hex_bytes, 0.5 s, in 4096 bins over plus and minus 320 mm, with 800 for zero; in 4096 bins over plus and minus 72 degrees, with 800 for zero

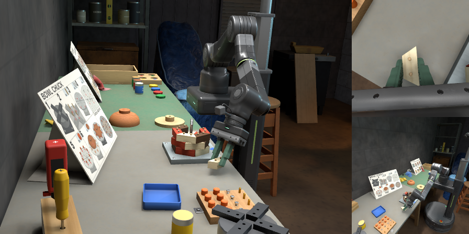R 160 485 1176, -35 87 -35, -70 0 71, 25. Base. Camera 527, 1 28 96, 100 -5 0

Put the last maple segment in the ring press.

8AD98A566693803A71FF9800800800
